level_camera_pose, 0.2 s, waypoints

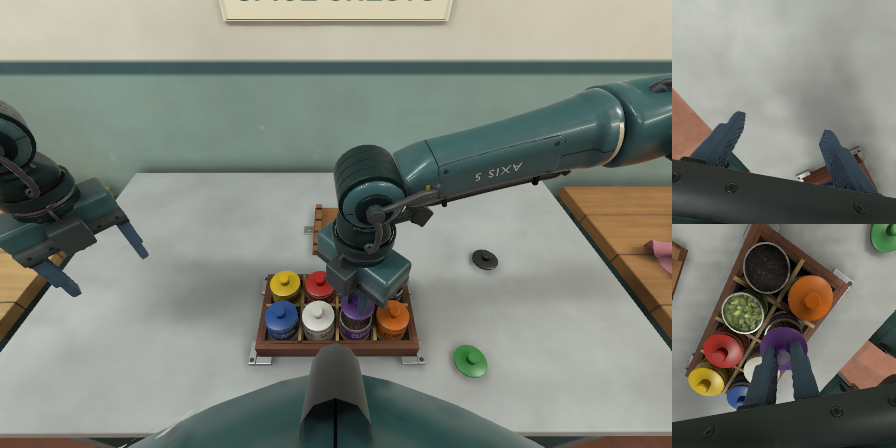R 30 391 226, 0 100 0, 71 0 -70, 15. L -325 353 257, 1 100 0, 71 0 71, 80. Base. Head 0 46. Camera 502, 0 72 70, 100 0 0
R508598307500600500571500430015 L419588314501600500571500571080 B500500500 E500500

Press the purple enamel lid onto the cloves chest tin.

R508598307500600500571500430000
